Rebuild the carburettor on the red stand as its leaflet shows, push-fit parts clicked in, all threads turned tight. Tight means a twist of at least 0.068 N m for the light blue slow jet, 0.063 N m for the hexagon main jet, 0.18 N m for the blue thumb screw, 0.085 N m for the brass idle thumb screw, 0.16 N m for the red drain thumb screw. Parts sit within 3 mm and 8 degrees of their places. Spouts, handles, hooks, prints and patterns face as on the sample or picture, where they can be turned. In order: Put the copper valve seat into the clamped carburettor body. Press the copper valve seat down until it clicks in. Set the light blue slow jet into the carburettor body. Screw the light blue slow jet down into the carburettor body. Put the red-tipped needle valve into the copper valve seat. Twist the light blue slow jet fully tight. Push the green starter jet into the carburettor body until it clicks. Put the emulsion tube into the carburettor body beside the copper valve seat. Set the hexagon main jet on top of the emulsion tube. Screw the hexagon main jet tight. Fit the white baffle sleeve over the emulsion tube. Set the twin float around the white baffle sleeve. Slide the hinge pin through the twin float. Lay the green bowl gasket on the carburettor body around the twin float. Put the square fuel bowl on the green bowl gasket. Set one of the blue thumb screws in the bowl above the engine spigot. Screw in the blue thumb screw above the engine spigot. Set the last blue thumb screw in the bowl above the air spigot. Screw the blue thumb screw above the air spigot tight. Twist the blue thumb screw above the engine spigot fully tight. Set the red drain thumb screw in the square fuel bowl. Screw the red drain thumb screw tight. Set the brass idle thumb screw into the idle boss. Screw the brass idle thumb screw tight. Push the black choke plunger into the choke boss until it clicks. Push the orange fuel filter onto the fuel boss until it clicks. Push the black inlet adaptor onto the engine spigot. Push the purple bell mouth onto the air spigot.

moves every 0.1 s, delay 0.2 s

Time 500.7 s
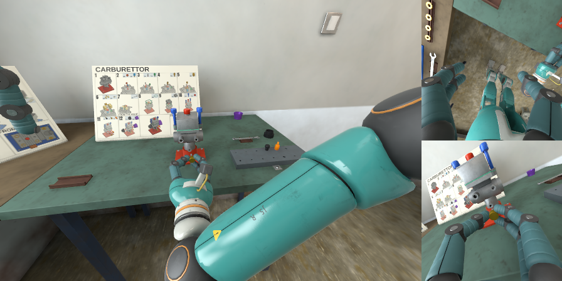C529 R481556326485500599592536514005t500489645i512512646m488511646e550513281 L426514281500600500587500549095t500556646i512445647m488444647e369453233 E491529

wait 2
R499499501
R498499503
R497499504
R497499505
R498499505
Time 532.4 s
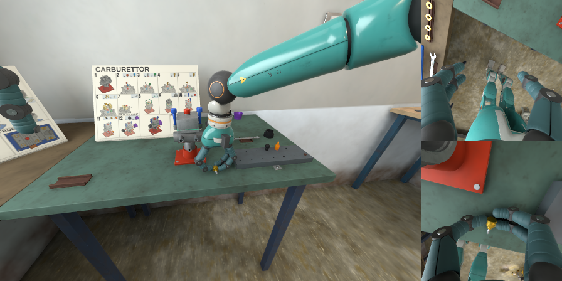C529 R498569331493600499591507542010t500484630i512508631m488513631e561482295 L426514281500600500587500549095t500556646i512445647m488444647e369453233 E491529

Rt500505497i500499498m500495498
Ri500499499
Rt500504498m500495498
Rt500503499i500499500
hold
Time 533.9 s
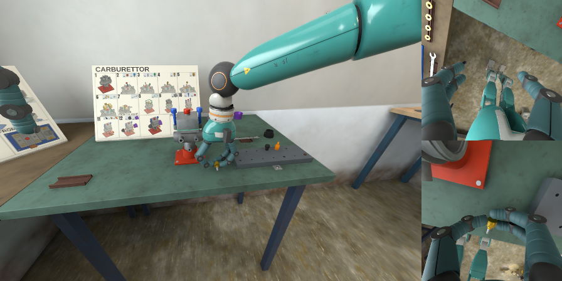C529 R499564330493600499591507542006t500485629i512505629m488512631e564479295 L426514281500600500587500549095t500556646i512445647m488444647e369453233 E491529

R501498500
R500500500
hold
Rt500503499m500494497
hold
R500500500500501501500
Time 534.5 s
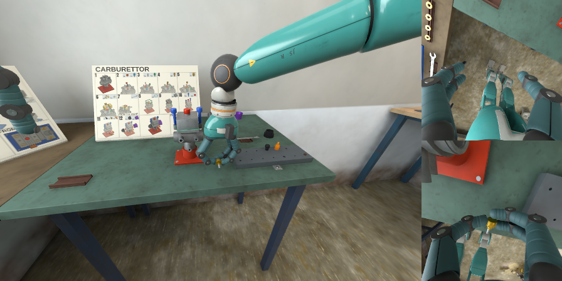C529 R500561329493600499591507542006t500485629i512505629m488512631e565477295 L426514281500600500587500549095t500556646i512445647m488444647e369453233 E491529

R502499501500511503500
R504498501500523506500
R504498501500528507500
R504498501499528508500
R504498501499528508500
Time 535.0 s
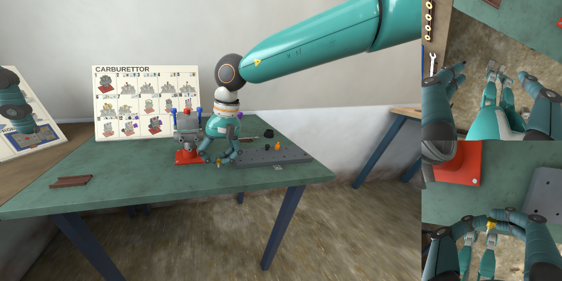C529 R500561330489599500596511526006t500485629i512505629m488512631e569477295 L426514281500600500587500549095t500556646i512445647m488444647e369453233 E491529

R504498501498528508500
R503498501497528509500
R503497501496527509500
R504497501495527509500
R504498501494526510500
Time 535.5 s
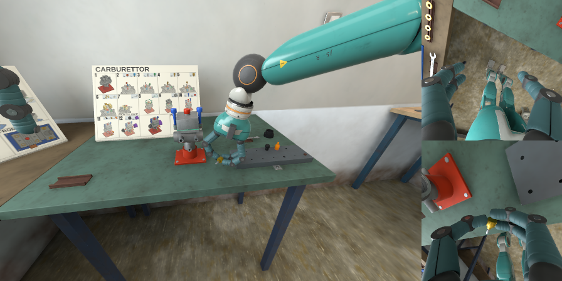C529 R502560330476597507593525474006t500485629i512505629m488512631e579478293 L426514281500600500587500549095t500556646i512445647m488444647e369453233 E491529

R504498501494526510500
R504498501493527510500
R503498501493526511500
R504498502492526511500e514502494
R504498501491525511500
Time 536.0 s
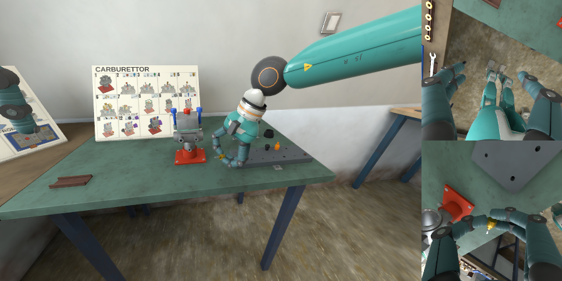C529 R503558331463592512563534430006t500485629i512505629m488512631e587480289 L426514281500600500587500549095t500556646i512445647m488444647e369453233 E491529

R504498501490525511500
R504498501490525512500
R504498501490524512500
R504499501488523512500
R503498502488523512500
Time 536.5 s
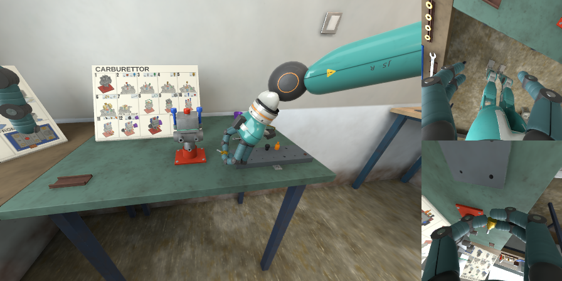C529 R505557332451586517516528405006t500485629i512505629m488512631e595482286 L426514281500600500587500549095t500556646i512445647m488444647e369453233 E491529

R504498502487523513500
R504498501487522513500
R503498501486522513500
R503498501486521514500
R504498501485520514500e509504492
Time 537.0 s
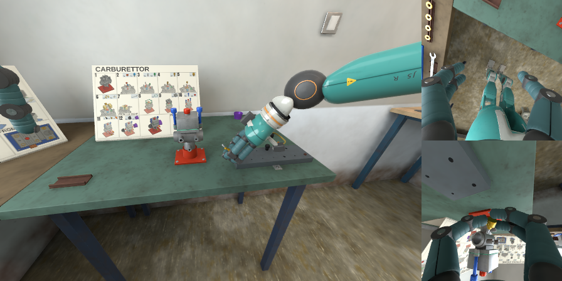C529 R507555333441578521470503405006t500485629i512505629m488512631e601486281 L426514281500600500587500549095t500556646i512445647m488444647e369453233 E491529

R504499501485520514500
R503498501484520514500
R503499500483519514500
R504498502483518514500
R504499502483517515500
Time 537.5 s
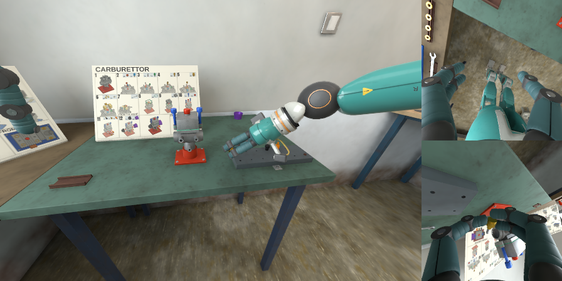C529 R509554334431568525440466427006t500485629i512505629m488512631e606489276 L426514281500600500587500549095t500556646i512445647m488444647e369453233 E491529

R504499501483517515500
R503498501482516515500
R503497501482516515500
R503499501481515516500
R503499501481514516500
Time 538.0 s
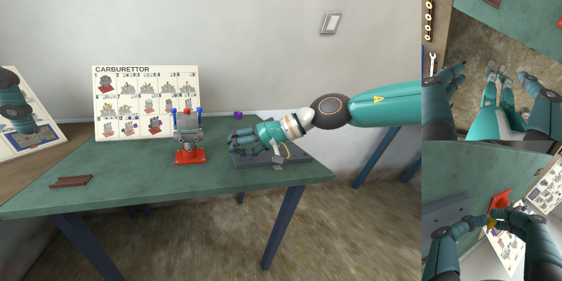C529 R510553335422556528437430466006t500485629i512505629m488512631e609495272 L426514281500600500587500549095t500556646i512445647m488444647e369453233 E491529

R503499501480514516500
R503498502480513516500
R503499501480512516500
R503499501479511516500
R503499501479511516500
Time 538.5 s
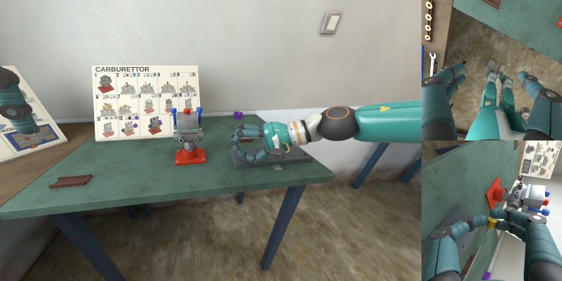C529 R512552335416544531458410512006t500485629i512505629m488512631e611502266 L426514281500600500587500549095t500556646i512445647m488444647e369453233 E491529

R503498501479510517500
R503498501479509517500
R503499502478508517500
R503499501478508517500
R503499501478507517500
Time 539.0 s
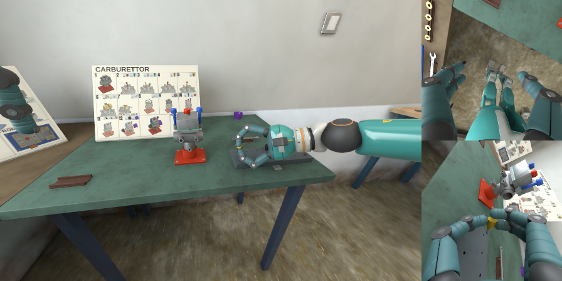C529 R514551336411530533492416553006t500485629i512505629m488512631e610510261 L426514281500600500587500549095t500556646i512445647m488444647e369453233 E491529

R503500501478506517500
R503501502477505517500e494513494
R503504502478505516500
R502509501485503512500
R501512500492502506500
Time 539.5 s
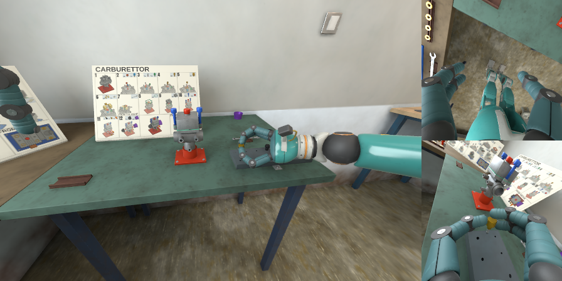C529 R515550337407515535522448582006t500485629i512505629m488512631e608516257 L426514281500600500587500549095t500556646i512445647m488444647e369453233 E491529

R500509500497501502500
R500504500
R500500500500500500500
hold
R500500500
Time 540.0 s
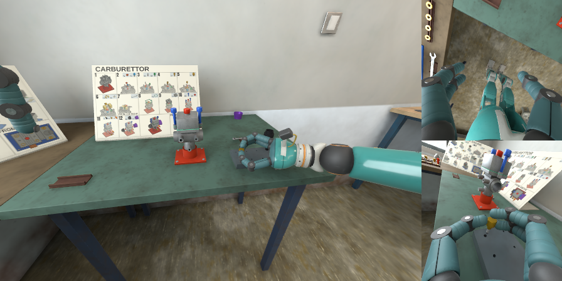C529 R516554337407510536530464588006t500485629i512505629m488512631e605520256 L426514281500600500587500549095t500556646i512445647m488444647e369453233 E491529

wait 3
R500501500
R500503500
R499505500
R499505500
R500503500
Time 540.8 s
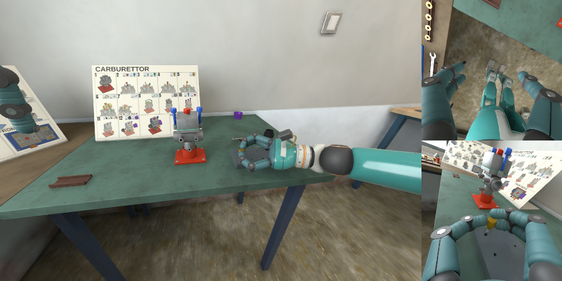C529 R516555337407510536530464588006t500485629i512505629m488512631e605520256 L426514281500600500587500549095t500556646i512445647m488444647e369453233 E491529

R500502500
R500502500
R500503500
hold
R500502500
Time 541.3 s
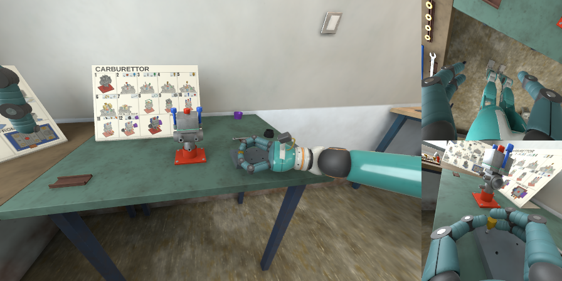C529 R516556337407510536530464588006t500485629i512505629m488512631e604521256 L426514281500600500587500549095t500556646i512445647m488444647e369453233 E491529

R500502500
R500503500
R500502500
R500502500
R500502500
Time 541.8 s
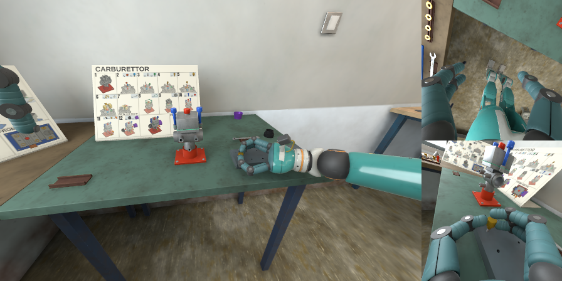C529 R516558337407510536530464588006t500485629i512505629m488512631e603522256 L426514281500600500587500549095t500556646i512445647m488444647e369453233 E491529

R500502500
R500502500
R500502500
R500502500
R500503500
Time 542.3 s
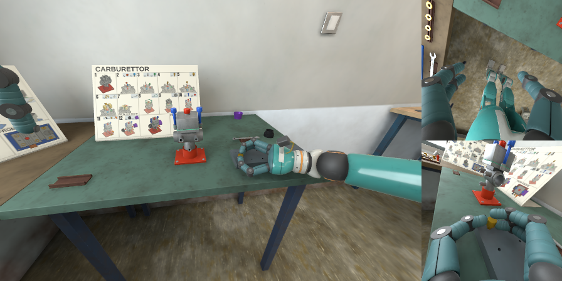C529 R516559337407510536530464588006t500485629i512505629m488512631e602522256 L426514281500600500587500549095t500556646i512445647m488444647e369453233 E491529

hold
R500500500
Rt500502500m500494496
hold
hold
hold
